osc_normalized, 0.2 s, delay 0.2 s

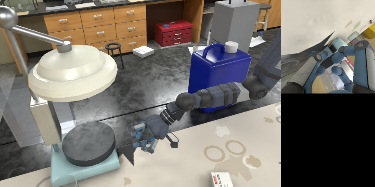R 584 -73 964, 79 -2 -62, 62 -2 79, 8, tips 0 -1 147, 23 0 109, 0 23 108, -23 0 108. Base. Camera 716 469 1591, -24 -79 -57, -95 32 -4

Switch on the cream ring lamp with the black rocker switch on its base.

[-0.079, 0.002, 0.082, 0.000, 0.000, 0.000, 0.91, 0.000, 0.000, 0.000, 0.000, 0.000, 0.000, 0.000, 0.000, 0.000, 0.000, 0.000, 0.000, 0.000, 0.000, 0.000]
